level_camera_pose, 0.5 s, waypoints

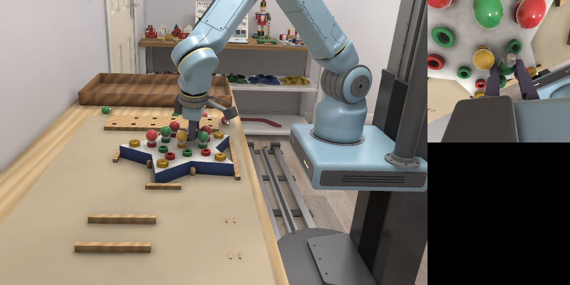R -38 343 878, -2 97 23, 17 -22 96, 25. Base. Camera 1181, 1 38 92, 100 -3 0
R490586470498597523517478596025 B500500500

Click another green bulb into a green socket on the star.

R492573462504598518507482598000
